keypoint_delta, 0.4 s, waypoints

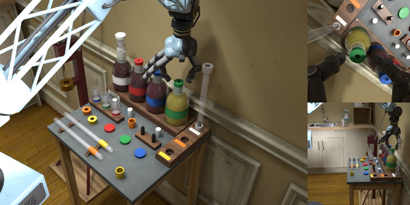R 103 688 994, 0 100 1, -100 0 7, 55, tips 0 -41 176, 30 123 158, 0 38 178, -30 124 157. Camera 935, 1 63 77, 100 -1 0

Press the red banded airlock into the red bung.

R437488494502500501493498499t500500500i500501499m500501500r500500500
